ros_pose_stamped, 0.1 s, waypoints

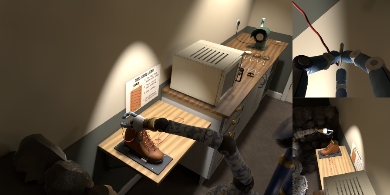R 748 163 1119, 94 -1 -35, 33 36 87, 16, tips 0 -11 145, 8 4 147, -25 15 146. Base. Camera 121 1125 2038, 38 -75 -54, -87 -48 5
pose: {position: {x: 0.7481, y: 0.1634, z: 1.1193}, orientation: {x: 0.469, y: 0.675, z: 0.320, w: 0.472}}
gripper: {position: 0.0163}
thumb: {thumb_x: 0.0000, thumb_y: -0.0107, thumb_z: 0.1453}
index: {index_x: 0.0078, index_y: 0.0042, index_z: 0.1466}
middle: {middle_x: -0.0250, middle_y: 0.0145, middle_z: 0.1463}
base: {forward: 0.0000, left: 0.0000, turn_left: 0.000}

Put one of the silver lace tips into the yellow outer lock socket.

pose: {position: {x: 0.7403, y: 0.1268, z: 1.1219}, orientation: {x: 0.401, y: 0.720, z: 0.252, w: 0.508}}
gripper: {position: 0.0019}
thumb: {thumb_x: 0.0000, thumb_y: -0.0082, thumb_z: 0.1441}
index: {index_x: 0.0045, index_y: 0.0005, index_z: 0.1450}
middle: {middle_x: -0.0250, middle_y: 0.0144, middle_z: 0.1462}
base: {forward: -0.0001, left: 0.0003, turn_left: 0.000}
